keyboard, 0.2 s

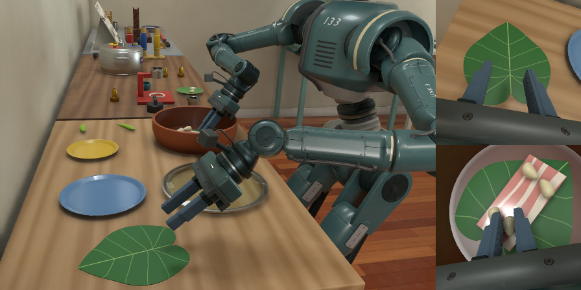R -20 428 1156, -56 80 -22, -36 0 93, 16. L -60 386 618, -75 62 -22, -28 0 96, 42. Base. Camera 466, 2 38 93, 100 -5 0

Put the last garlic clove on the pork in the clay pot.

R> f1 z15
